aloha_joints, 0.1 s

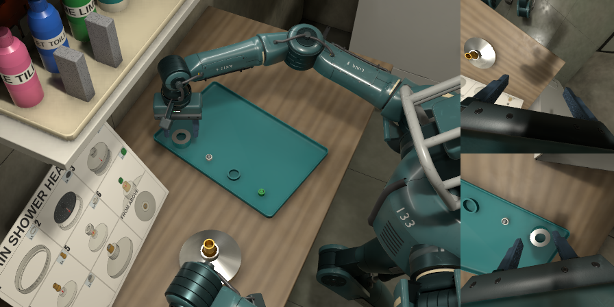R joints 104 28 -104 55 -75 91 -69, 605 -241 63, 0 1 -100, 100 9 0, 60. L joints 144 43 -126 74 -56 104 -157, 471 332 261, 0 0 -100, 0 100 0, 110. Torso joints 244. Base. Camera 382 638 1221, 7 -58 -81, -99 -10 -1
[2.510, 0.754, -2.206, 1.296, -0.978, 1.823, -2.739, 1.00, 1.811, 0.481, -1.817, 0.954, -1.315, 1.584, -1.213, 0.55, 0.244, 0.000, 0.000, 0.000]

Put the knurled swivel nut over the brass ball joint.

[2.510, 0.754, -2.206, 1.296, -0.978, 1.823, -2.738, 1.00, 1.790, 0.487, -1.823, 0.916, -1.324, 1.569, -1.213, 0.55, 0.244, 0.000, 0.000, 0.000]
